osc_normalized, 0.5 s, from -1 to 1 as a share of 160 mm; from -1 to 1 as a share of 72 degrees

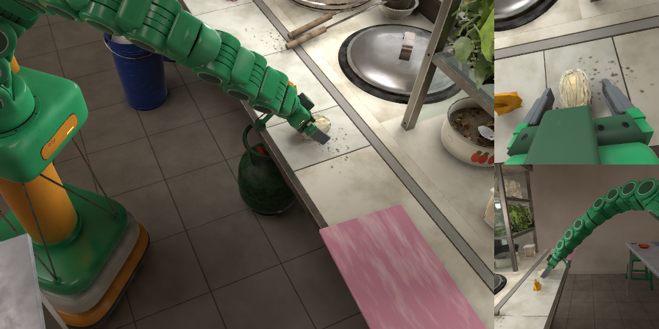R 801 289 826, 46 45 -77, 71 -71 1, 94. Camera 969 -600 1713, -24 60 -76, 93 37 0

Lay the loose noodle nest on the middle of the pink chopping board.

[0.000, -0.002, 0.006, 0.000, 0.000, 0.000, -0.21]
